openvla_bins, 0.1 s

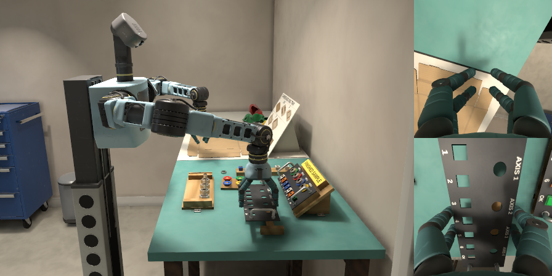R 166 202 1151, 4 97 26, 100 -3 -4, 93, tips 19 -55 132, 19 55 133, -19 55 133, -19 -55 133. L -29 9 1706, 3 96 26, -96 10 -26, 24, tips 19 20 131, 19 -20 131, -19 -20 131, -19 19 131. Base. Camera 561, -3 -97 -26

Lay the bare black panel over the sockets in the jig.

113 122 143 128 128 128 180 128 128 128 128 128 128 128 128 128 128 128 128 128 128 128 128 128 128 56 128 128 128 128 128 128 128 128 128 128 128 128 128 128 128
